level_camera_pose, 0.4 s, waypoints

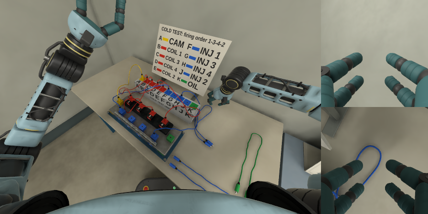R 318 469 407, 11 95 30, 98 -6 -17, 29, tips 18 -23 131, 19 23 131, -19 23 131, -19 -23 131. L -119 37 374, 65 -60 46, 59 78 18, 30, tips 19 23 131, 19 -24 131, -19 -24 131, -19 23 131. Base. Head -2 52. Camera 1399, 0 79 61, 100 0 0
R580617352511595530598494483029t500500500i500500500m500500500r500500500 L470509343565440546559578518030t500500500i500500500m500500500r500500500 B500500500 E500500

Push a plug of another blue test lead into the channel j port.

R586630358509594533596500472030r500499500 L470509343565440546560578518031t500501500
